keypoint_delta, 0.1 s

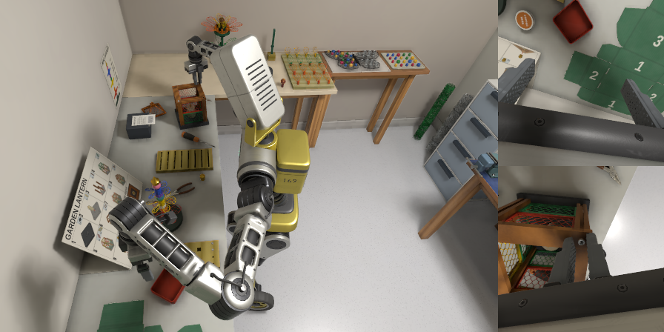R -224 937 1390, 0 100 0, 80 0 60, 16. L -233 785 347, 0 100 0, 29 0 -96, 110. Base. Camera 1925, 4 76 65, 100 -5 0

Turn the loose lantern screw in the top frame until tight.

R500500500505500508496500492 B500500500
